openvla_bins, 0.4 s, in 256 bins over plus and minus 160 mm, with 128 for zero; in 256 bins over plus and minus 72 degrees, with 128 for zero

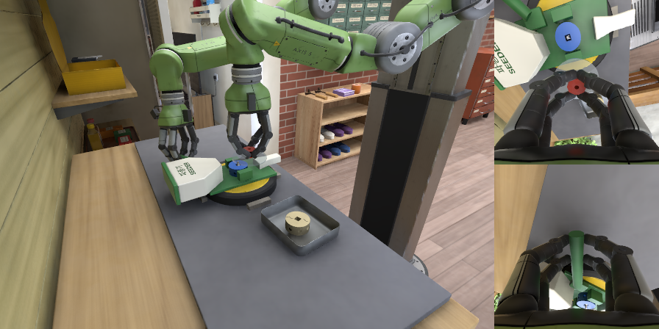R -187 -19 772, 6 95 30, 50 -29 82, 16, tips 18 -16 146, 18 17 146, -18 17 146, -18 -16 146. L 5 -35 614, 3 88 47, 98 -12 15, 0, tips 19 6 146, 18 -6 146, -18 -8 146, -18 8 147. Base. Camera 411, -3 -88 -48

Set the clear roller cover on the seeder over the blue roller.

128 128 128 128 128 128 4 128 128 128 128 128 128 128 128 128 128 128 128 107 126 174 127 109 117 0 128 128 128 128 128 128 128 128 128 128 128 128 128 128 128
